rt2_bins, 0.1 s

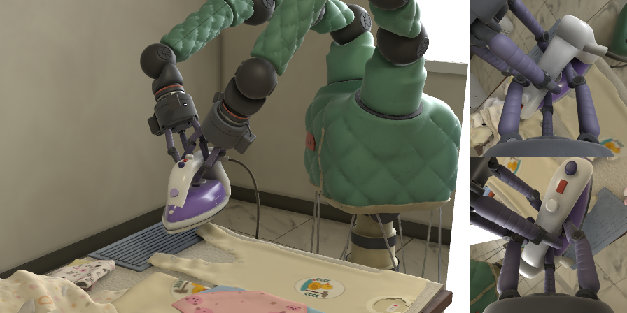R 547 359 181, -24 54 -81, 90 43 2, 51. L 538 360 181, 38 -47 -80, -86 -50 -12, 49. Camera 740 1792 585, -18 -95 -26, -98 19 1

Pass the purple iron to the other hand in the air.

0 128 128 128 128 129 128 222 128 128 128 128 128 128 156
